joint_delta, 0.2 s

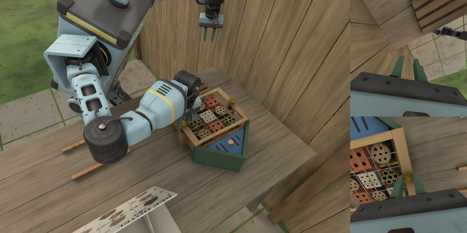R joints 121 58 -95 123 92 -88 111, 420 -252 941, 0 0 -100, -71 -70 0, 25. L joints 122 57 -85 117 97 -97 -25, 443 267 1001, 1 1 -100, -100 -8 -1, 26. Torso joints 411. Base. Camera 490 -797 1651, -12 62 -77, 98 22 2

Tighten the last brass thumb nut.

R500500500500500500504515 B500500500
